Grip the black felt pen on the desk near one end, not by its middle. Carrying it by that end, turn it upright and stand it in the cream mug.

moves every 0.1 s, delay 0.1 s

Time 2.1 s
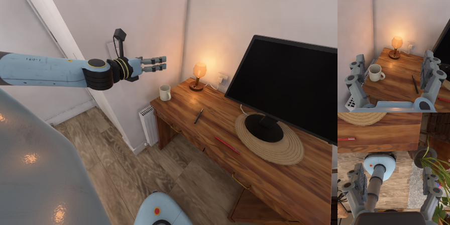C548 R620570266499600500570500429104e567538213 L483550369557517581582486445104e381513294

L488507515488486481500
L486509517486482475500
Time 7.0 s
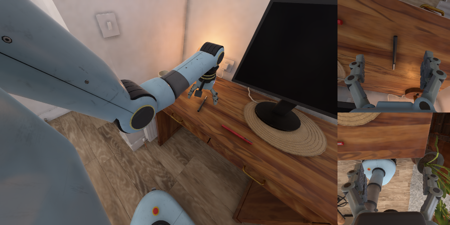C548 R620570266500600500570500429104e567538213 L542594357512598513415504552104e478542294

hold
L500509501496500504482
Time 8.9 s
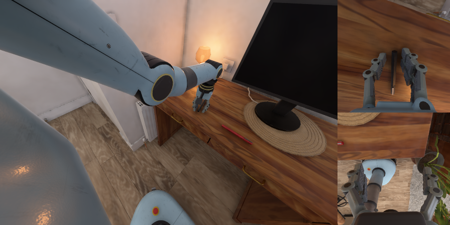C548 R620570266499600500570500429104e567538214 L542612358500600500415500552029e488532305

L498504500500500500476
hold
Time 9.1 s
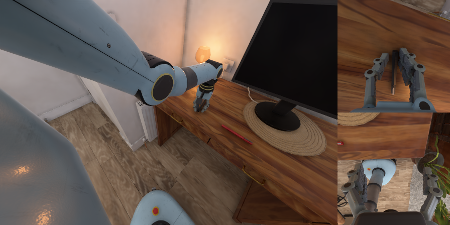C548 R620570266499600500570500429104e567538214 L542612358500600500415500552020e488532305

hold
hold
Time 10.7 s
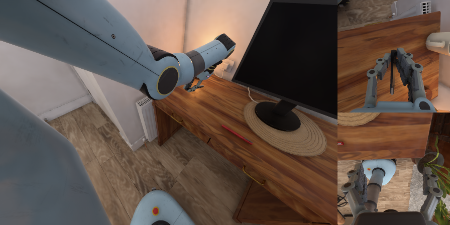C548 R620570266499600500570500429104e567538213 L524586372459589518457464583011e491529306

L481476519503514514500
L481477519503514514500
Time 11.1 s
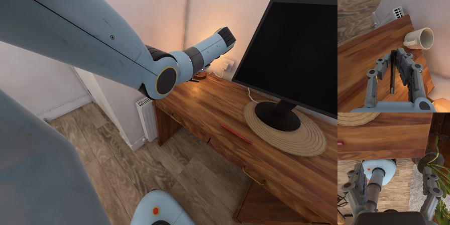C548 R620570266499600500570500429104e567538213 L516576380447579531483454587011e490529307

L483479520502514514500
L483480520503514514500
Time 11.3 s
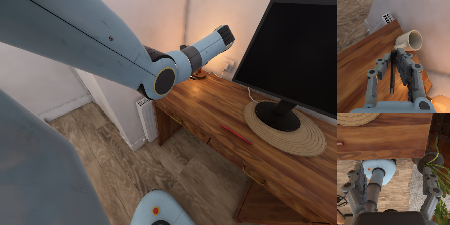C548 R620570266499600500570500429104e567538213 L512572385443573538497452588011e489530307

L483481519503514514500
L484481519503514514500
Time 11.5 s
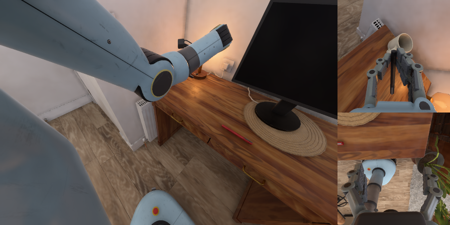C548 R620570266499600500570500429104e567538213 L509568389440566545511451586011e488531307

L485482519503514514500
L485483519503513514500
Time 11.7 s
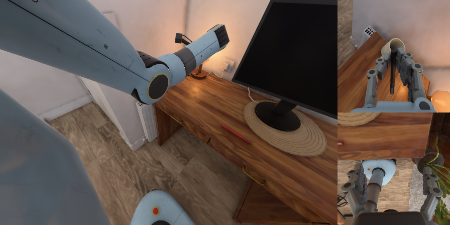C548 R620570266499600500570500429104e567538213 L505563393439559553525451584011e486532306

L486484518503513513500
L487486518502514513500
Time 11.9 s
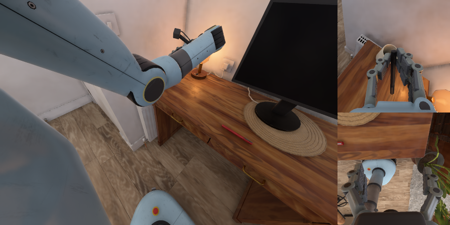C548 R620570266499600500570500429104e567538213 L502560397439552560538453580011e483534306

L488486517503514514500
L489488516503514514500
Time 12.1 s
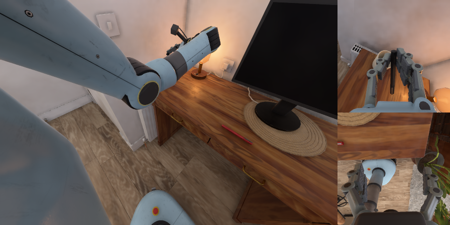C548 R620570266499600500570500429104e567538213 L500557401441545567550456574011e480536306

L490489516503514513500
L491490515502514513500
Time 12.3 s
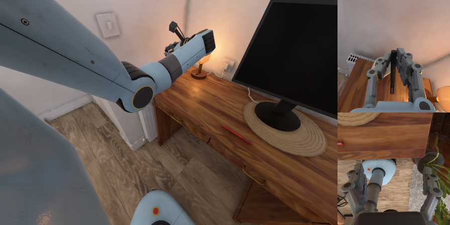C548 R620570266499600500570500429104e567538213 L498555405444538574562461568011e477538305

L492491514502514513500
L493493513503514513500
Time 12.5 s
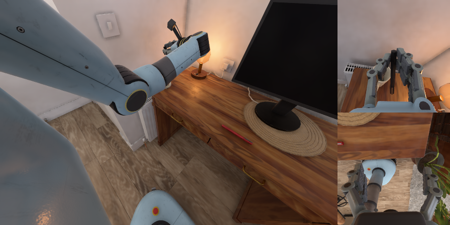C548 R620570266499600500570500429104e567538213 L496552408448531580572466560011e473539304

L494495512503514514500
L495496511503514514500
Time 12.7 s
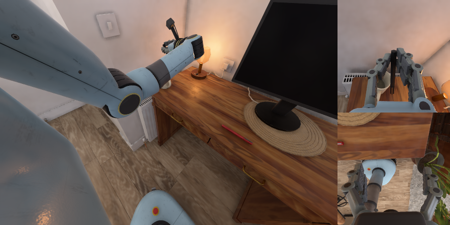C548 R620570266499600500570500429104e567538213 L494551411454525585581473552011e469541304

L496497510502514513500
L496499509502514513500
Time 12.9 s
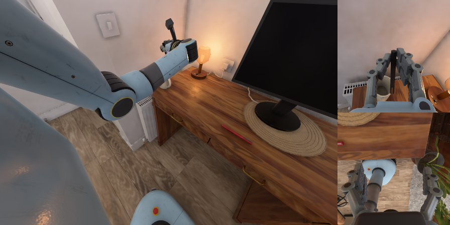C548 R620570266499600500570500429104e567538213 L494551413461519590588481542011e464543303

L497501507502513512500
L499501505502512511500
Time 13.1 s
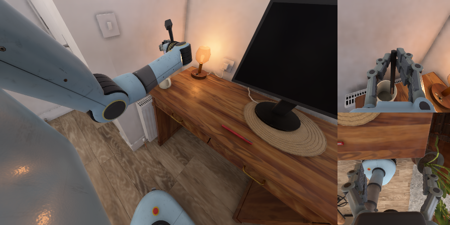C548 R620570266499600500570500429104e567538213 L493551415469514594594489533011e459544302

L500502504502510509500
L500502503502507507500
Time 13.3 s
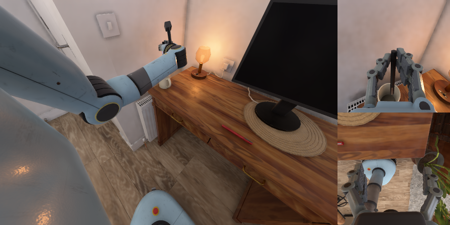C548 R620570266499600500570500429104e567538213 L493551416476511596597496525011e455545302

hold
hold
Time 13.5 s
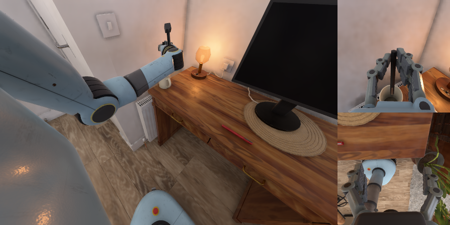C548 R620570266499600500570500429104e567538213 L493552417479509597598500521011e453545301

hold
hold
L498511503498500499500
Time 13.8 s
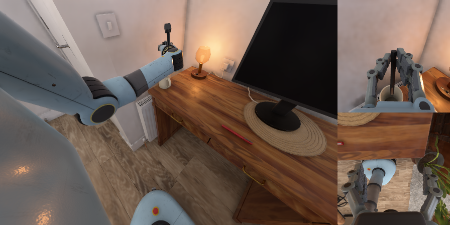C548 R620570266499600500570500429104e567538213 L493552417479509597598500521011e453545301

L496524507496500499500
L496532510494500499500
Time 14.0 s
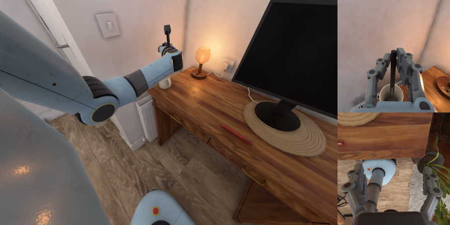C548 R620570266499600500570500429104e567538213 L492555418479511597598500521011e453545302

L496534511493500498500
L497533510492500498500
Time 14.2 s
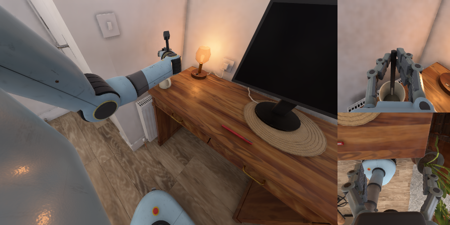C548 R620570266499600500570500429104e567538213 L492562420479515597598500521011e454544303

L498530508493501499500
L498526506494501499500
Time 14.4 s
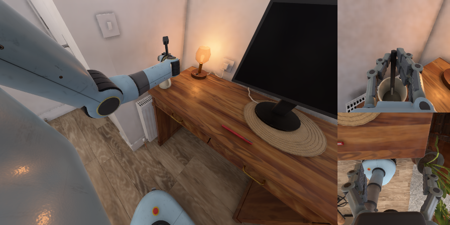C548 R620570266499600500570500429104e567538213 L491569423480520596598500521011e455543305

L499523505495500499500
L499519503496500499500
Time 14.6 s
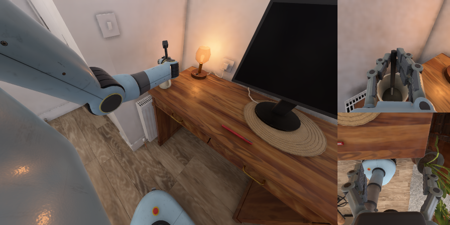C548 R620570266499600500570500429104e567538213 L491575424480524595598500520011e456542307

L500516502497500499500
L499513500
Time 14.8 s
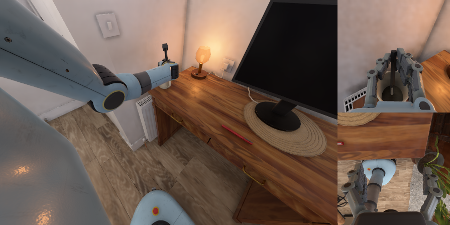C548 R620570266499600500570500429104e567538213 L490579425480527594598500521011e458541308

L500509500
hold
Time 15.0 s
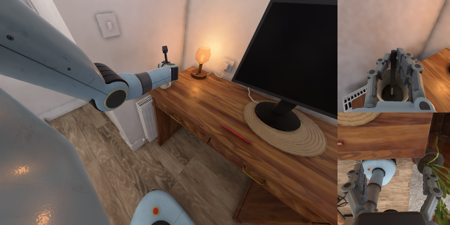C548 R620570266499600500570500429104e567538213 L490581425480527594598500521011e459540309

hold
L500500499
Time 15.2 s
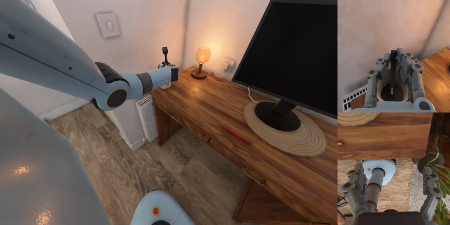C548 R620570266499600500570500429104e567538213 L491582425480528594598500521011e460540309

hold
L500500500500500500527
hold
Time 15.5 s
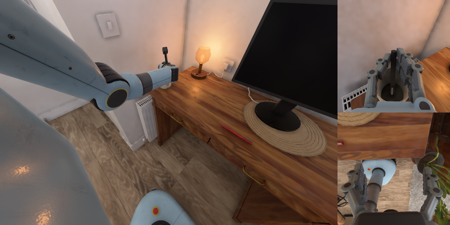C548 R620570266499600500570500429104e567538213 L491582425480528594598500521011e460540309

hold
L499499499
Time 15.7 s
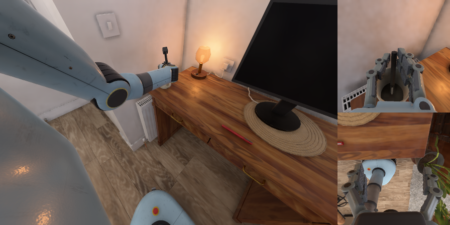C548 R620570266499600500570500429104e567538213 L491582425480528594598500521021e460540309

hold
hold
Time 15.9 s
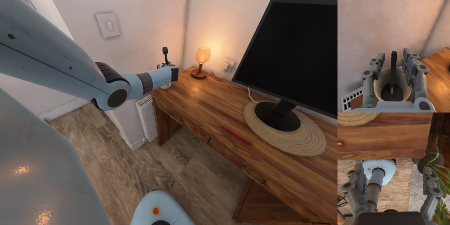C548 R620570266499600500570500429104e567538213 L491582425480528594598500521038e460540309

L500498499500500500506
L502494492497500499500
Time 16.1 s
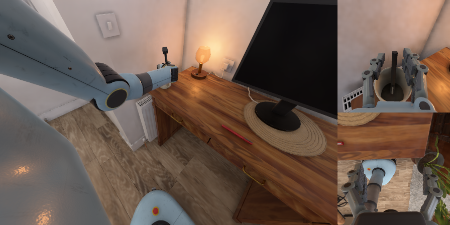C548 R620570266499600500570500429104e567538213 L490582425480528594598500521038e459540309

L503488482493500498526
L505480473489500498500
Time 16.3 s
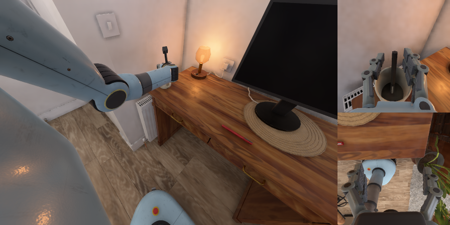C548 R620570266499600500570500429104e567538213 L491581423480529594598500521044e458541308

L506475468485500497531
L507473468484500497500
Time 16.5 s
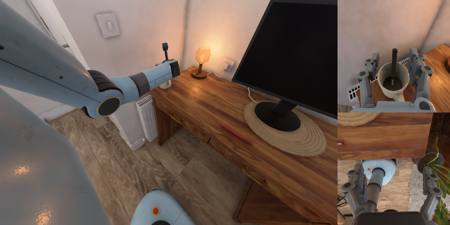C548 R620570266499600500570500429104e567538213 L492577418481537591598500521065e454544304

L507474470486500497534
L506476473489500498500
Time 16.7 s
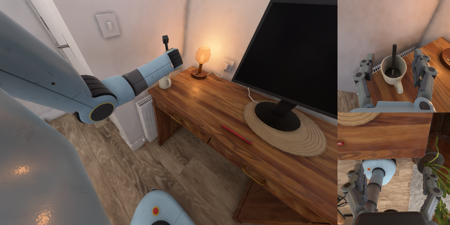C548 R620570266499600500570500429104e567538213 L493571411482548586598500521082e451545302

L505480478491500498500
L503488487
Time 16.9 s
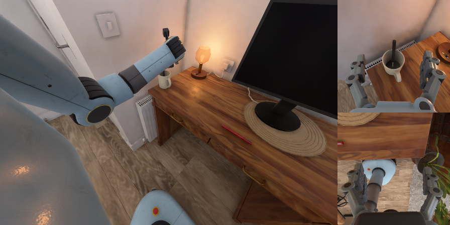C548 R620570266499600500570500429104e567538213 L494566405483555582598500520104e450545301

L501496496498500500500
hold
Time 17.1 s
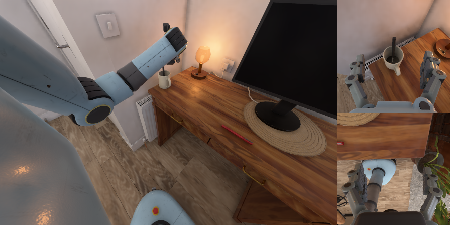C548 R620570266499600500570500429104e567538213 L495563402484558580598500520104e450545301

hold
hold
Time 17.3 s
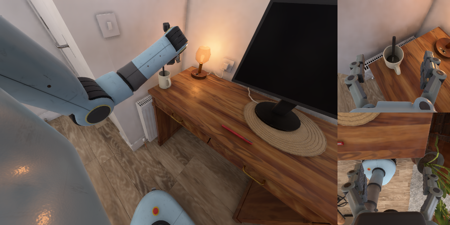C548 R620570266499600500570500429104e567538213 L495563402484559579598500520104e450545301

hold
hold
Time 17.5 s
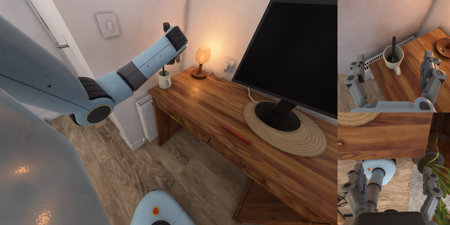C548 R620570266499600500570500429104e567538213 L495563402484559579598500520104e450545301

hold
hold
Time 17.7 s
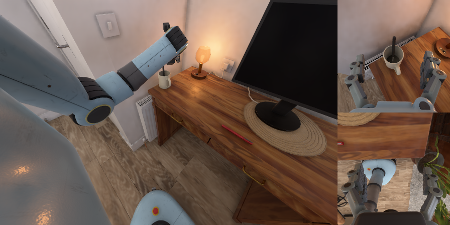C548 R620570266499600500570500429104e567538213 L495563402484559579598500520104e450545301

hold
hold
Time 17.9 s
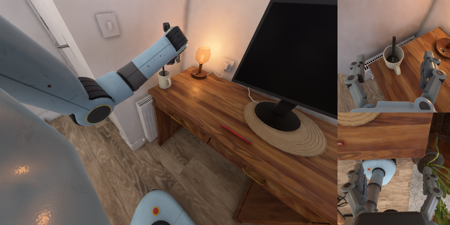C548 R620570266499600500570500429104e567538213 L495563402484559579598500520104e450545301

hold
hold
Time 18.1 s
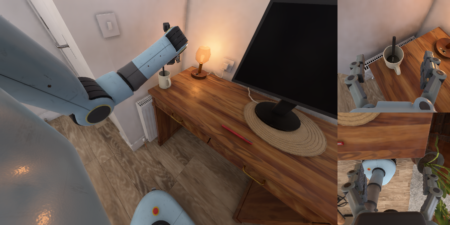C548 R620570266499600500570500429104e567538213 L495563402484559579598500520104e450545301

done
